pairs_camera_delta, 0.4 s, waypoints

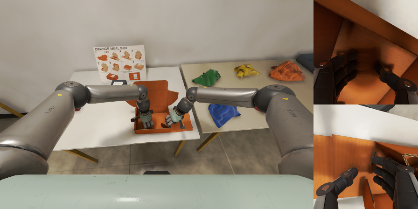R 105 129 822, -23 56 80, -93 12 -36, 30, tips 0 -25 145, 23 22 147, 0 23 146, -23 22 147. L -73 131 837, 0 59 81, -42 -73 53, 35, tips 0 26 144, 23 -26 146, 0 -26 146, -23 -26 146. Base. Head 0 54. Camera 776, 0 -58 -81

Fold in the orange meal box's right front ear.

R: position x=-43 y=+12 z=-10 rotation rx=-13.8 ry=+9.1 rz=+10.9 grip=+1 thumb thumb_x=+0 thumb_y=+0 thumb_z=+0 index index_x=+0 index_y=+1 index_z=+0 middle middle_x=+0 middle_y=+0 middle_z=+0 ring ring_x=+0 ring_y=+0 ring_z=+0 | L: position x=-1 y=+10 z=+12 rotation rx=-0.3 ry=+0.1 rz=-0.1 grip=-15 thumb thumb_x=+0 thumb_y=-4 thumb_z=+0 index index_x=+0 index_y=+2 index_z=+0 middle middle_x=+0 middle_y=+2 middle_z=+0 ring ring_x=+0 ring_y=+2 ring_z=+0 | base forward=+0 left=+0 turn_left=+0.0
